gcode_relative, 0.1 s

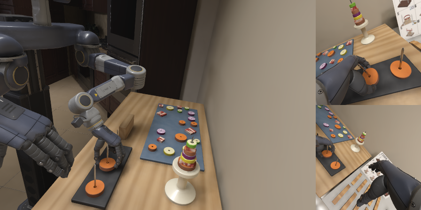R 443 -433 273, -1 1 -100, 88 48 0, 96, tips 15 -12 123, 21 106 124, 4 106 125, -13 107 122, -28 104 102. L 430 -156 42, 8 -23 -97, -95 -32 0, 50, tips 15 -13 125, 24 -78 125, 6 -77 125, -10 -43 56, -22 -42 51. Base. Camera 717 -625 542, -24 88 -42, 94 32 12

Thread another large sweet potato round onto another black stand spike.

T1 G91 G1 X-0.1 Y-0.3 Z0.1
T2 G91 G1 X-0.1 Y0.3 Z-1.9 A0.0 B0.0 C0.0 S35.4
